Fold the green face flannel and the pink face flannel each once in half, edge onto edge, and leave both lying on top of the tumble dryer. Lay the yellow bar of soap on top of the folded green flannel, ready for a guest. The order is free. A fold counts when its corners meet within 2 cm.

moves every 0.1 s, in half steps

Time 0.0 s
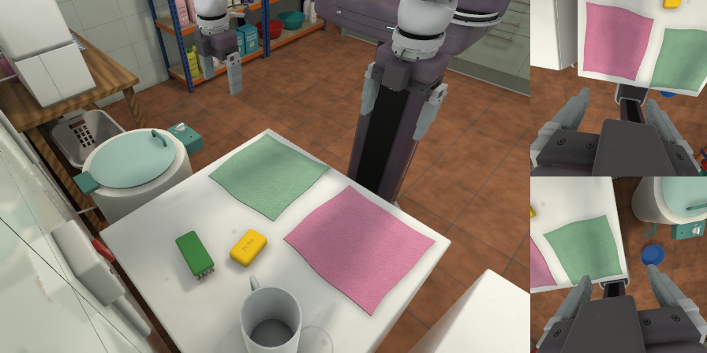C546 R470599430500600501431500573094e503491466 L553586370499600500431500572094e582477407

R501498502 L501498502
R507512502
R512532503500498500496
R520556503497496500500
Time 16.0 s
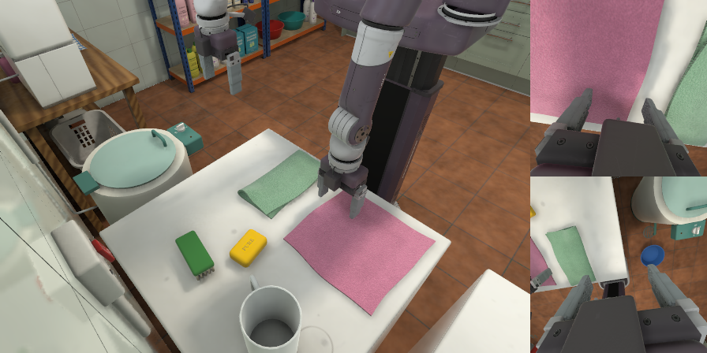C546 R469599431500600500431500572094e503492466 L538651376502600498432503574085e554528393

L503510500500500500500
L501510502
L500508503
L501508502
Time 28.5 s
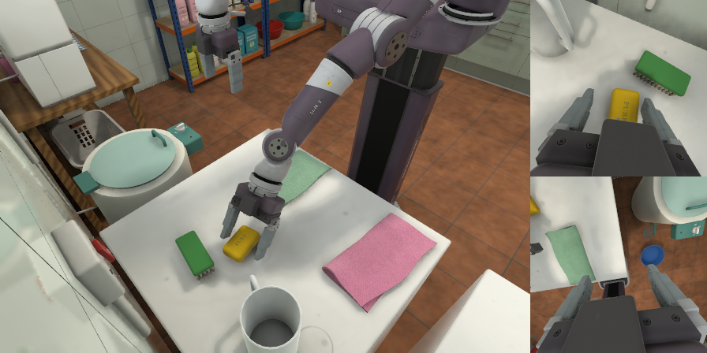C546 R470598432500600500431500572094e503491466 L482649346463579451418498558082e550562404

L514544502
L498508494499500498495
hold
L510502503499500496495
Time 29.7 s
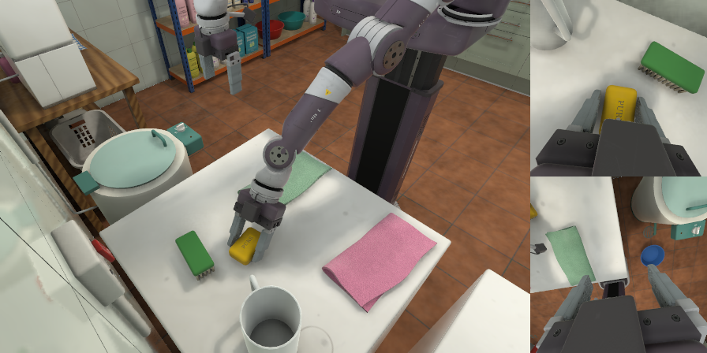C546 R469599431500600500431500572094e503491466 L482652346464580451418499558059e550566404

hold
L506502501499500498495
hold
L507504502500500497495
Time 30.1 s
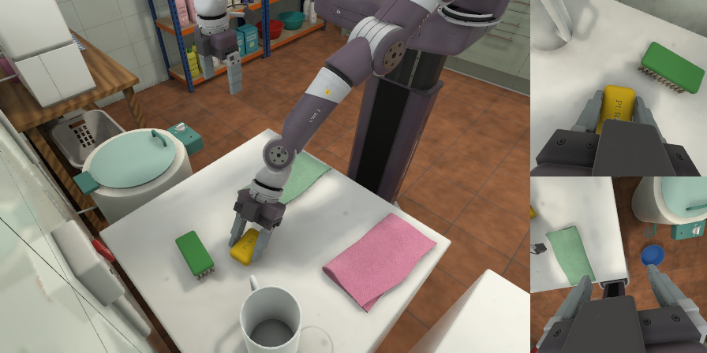C546 R469599431500600500431500572094e503491466 L482652345465580451418499558052e550566404

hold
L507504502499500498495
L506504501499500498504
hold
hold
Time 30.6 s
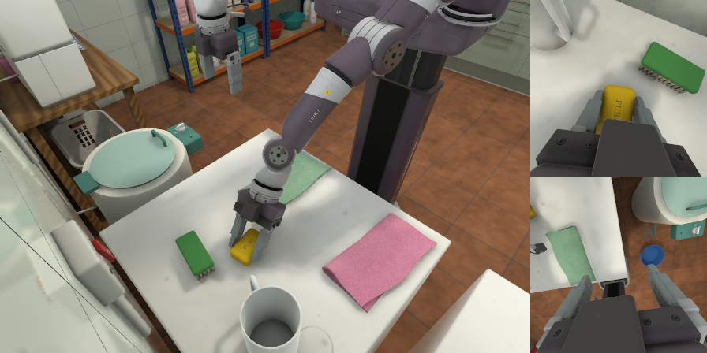C546 R470599431500600500431500572094e503491466 L482652345465580451418499558052e550566404

hold
L505482504
L508458507
L511432522
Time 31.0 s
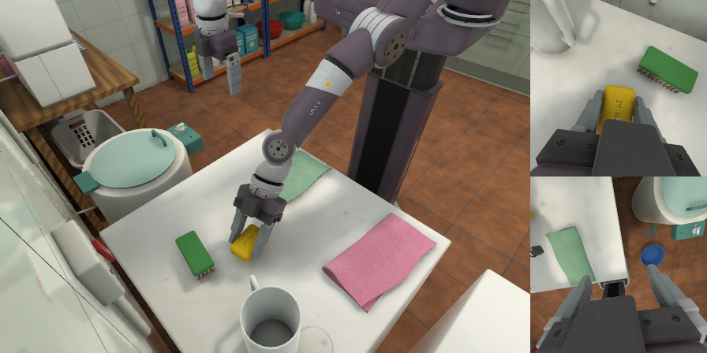C546 R469599430500600501431500572094e503491466 L483647346465580451418500558052e551562405

L523424543500502500500
L532442566500506500500
L541470584502510499500
Re497504500 L545488589502512499500e535460546
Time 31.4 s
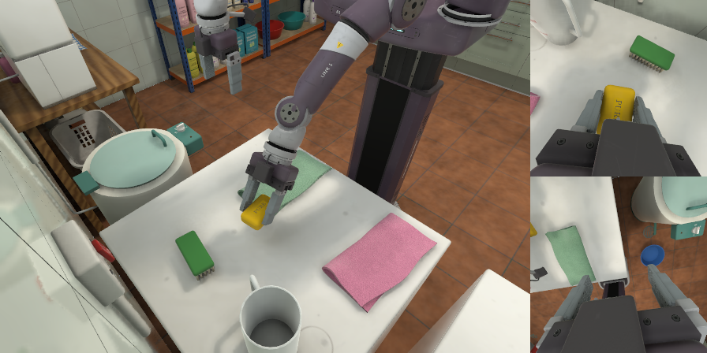C546 R470599431500600501431500572094e503491466 L490637361462580453422500562052e557547413

Re499506498 L545496589502512499500e533464543
Re500504500 L544500592500510500500e534470545
Re500504500 L544498592500510500500e535474546
Re500504500 L546498591502510499500e522462539
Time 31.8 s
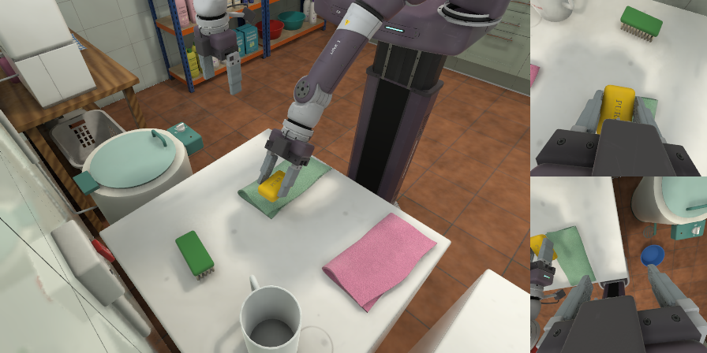C546 R469599431501600501431500572094e503492466 L499637380459580455426500568052e565541423

Re500506500 L546502591502510499500e501454532
Re500506500 L542512586500510500500e492466529
Re500506500 L538526577500510500500e489488526
L526538551e486510515
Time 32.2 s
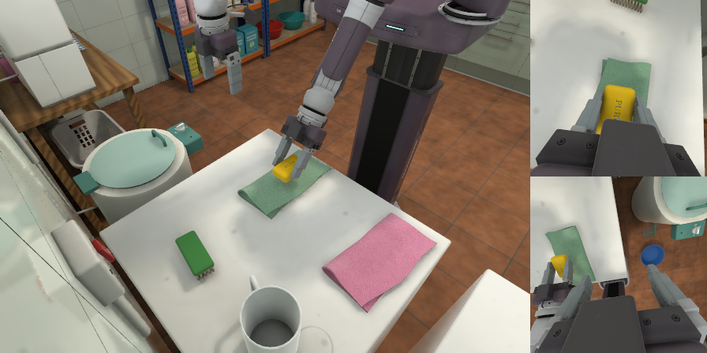C546 R469599431500600501431500572094e504492466 L507641397457580458431501572052e565534430

L515540526e485524506
L507524510
hold
hold
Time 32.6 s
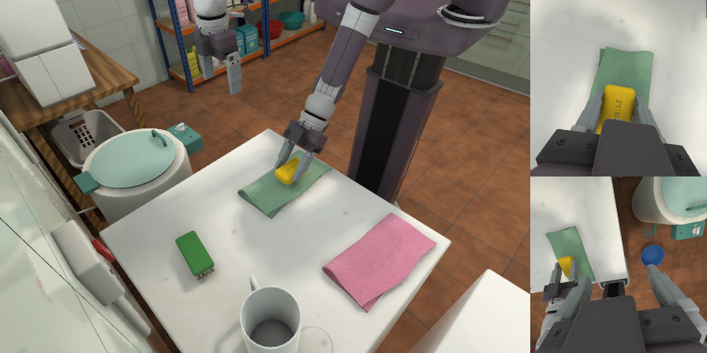C546 R469599431500600500431500572094e504493467 L508646399457580458431501573052e563538431

L504498502
hold
hold
L500498500
hold
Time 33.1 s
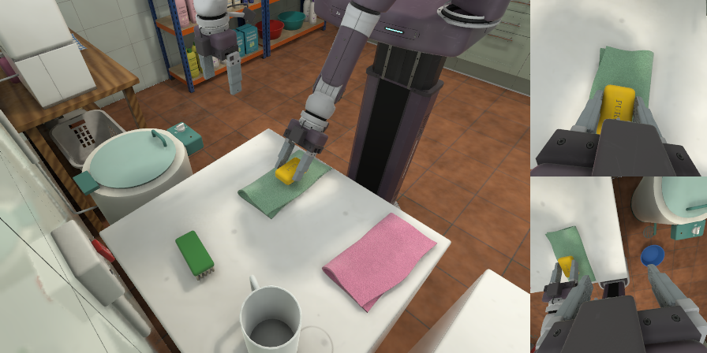C546 R469599431500600500431500572094e504493467 L508646399457580458431501573052e563538431

hold
hold
L501500502
L501504502501500502500
L500508500e492506496
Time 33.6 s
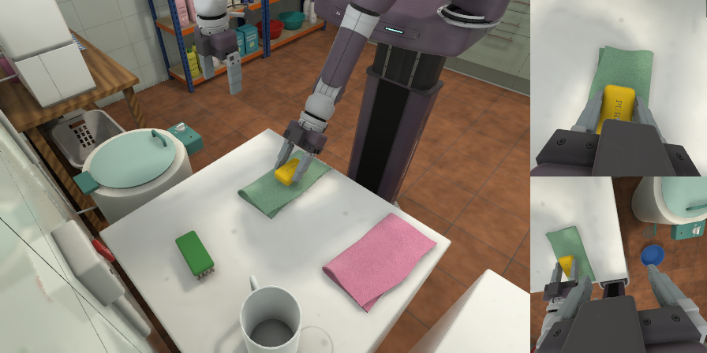C546 R469599431500600500431500572094e504493467 L508647399456580459431500573052e563538431

L501510502e486506495
L501508502
L503508500
L503508500
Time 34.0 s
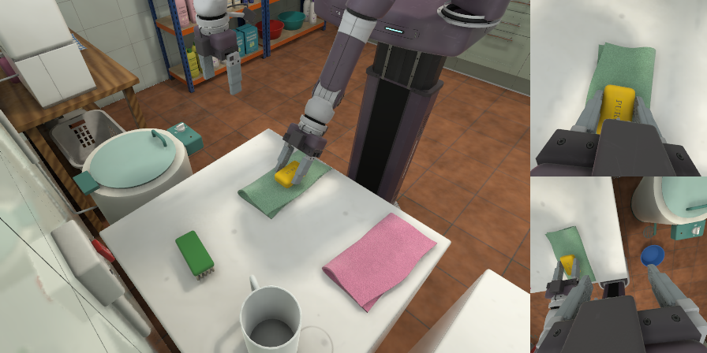C546 R469599431500600500431500572094e504493467 L508649399456580459431500573052e561540430

L503508500
L501508502
L501496502
hold
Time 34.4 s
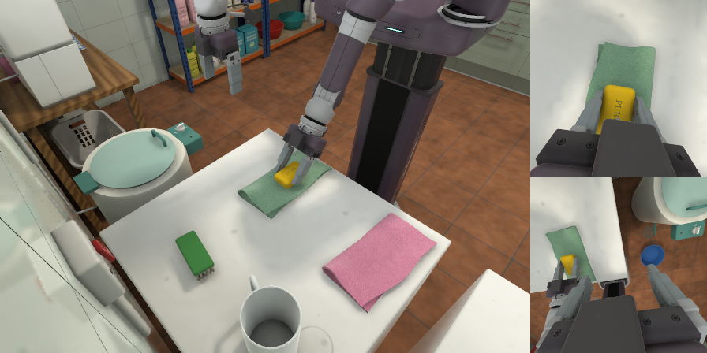C546 R470599431500600500431500572094e504493467 L508649399456580459431500573052e561541430

hold
hold
L503498500
hold
L503500500500500500528
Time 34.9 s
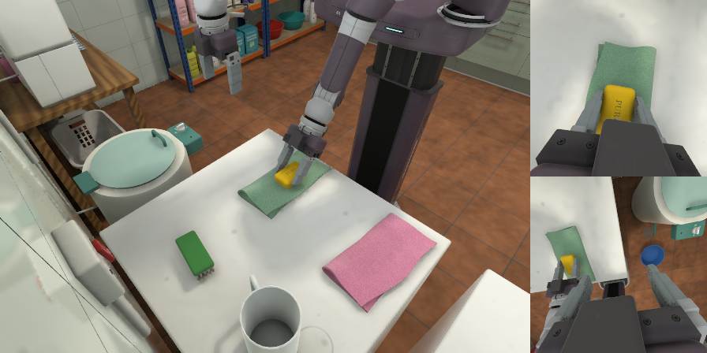C546 R469599431500600500431500572094e504493467 L508650399456580459431500573052e561541430

hold
hold
hold
L501492502
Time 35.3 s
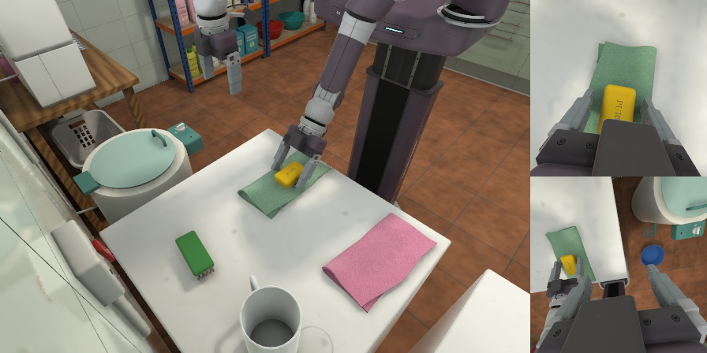C546 R469599431500600500431500572094e504493467 L508650399456580459431500573080e561541430

Re499504498 L505474504e497474500
Re500504500 L509452506e496450501
L517432510
L527420512
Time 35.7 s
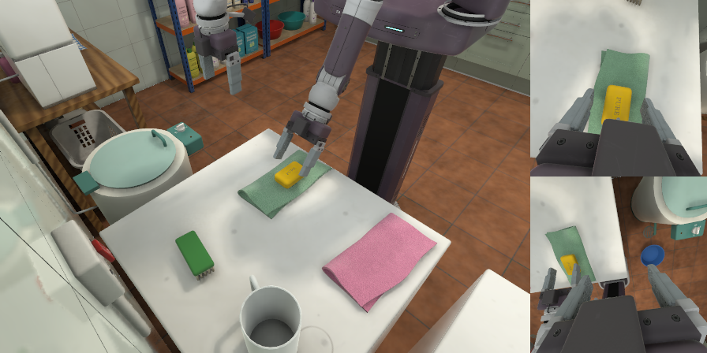C546 R469599431501600501431500572094e504493467 L510638400456580459431500573080e562531431

L535418513
L542420516
L546424518
L545430516
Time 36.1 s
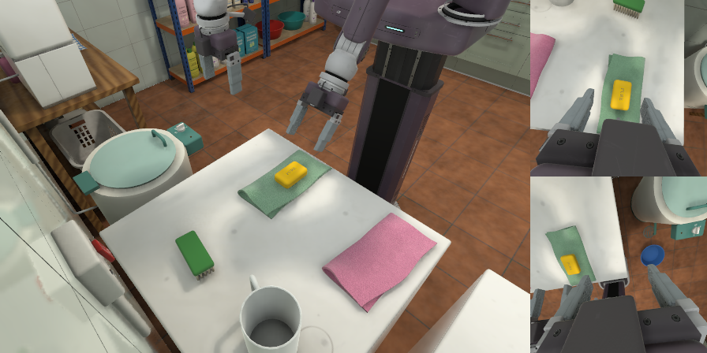C546 R469599431501600501431500572094e504493467 L518623403456580459432499573080e572514434

L540446513
L529464508
L514482505
hold
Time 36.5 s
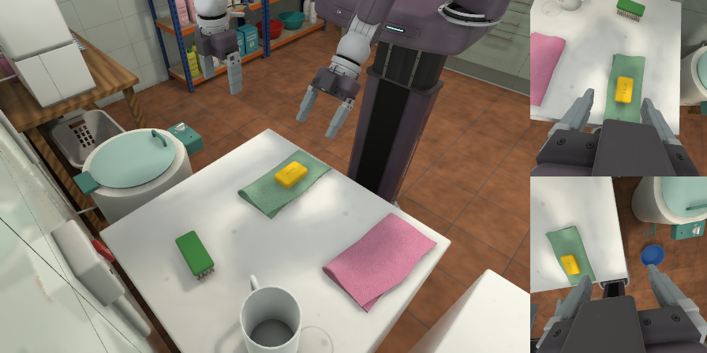C546 R470599431500600501431500572094e504493467 L524615405456580459431500573080e578506436

hold
hold
L503498500
hold
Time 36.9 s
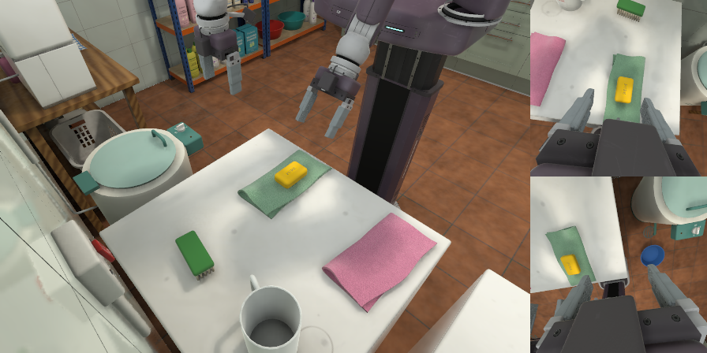C546 R469599431500600500431500572094e504493467 L524615405456580459431500573080e578506436

hold
hold
hold
hold
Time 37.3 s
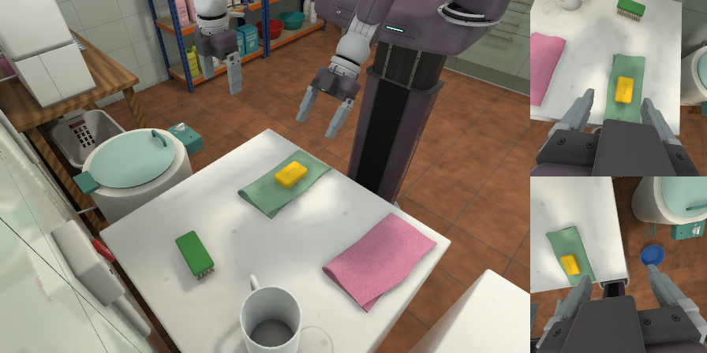C546 R469599431500600500431500572094e504493467 L524615405456580459431500573080e578506436

hold
hold
hold
hold
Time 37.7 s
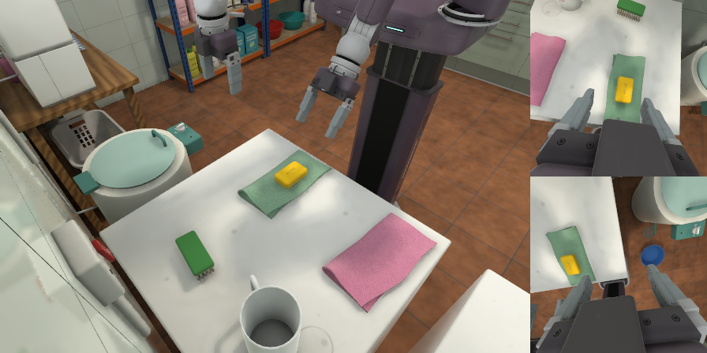C546 R469599431500600500431500572094e504493467 L524615405456580459431500573080e578506436

done
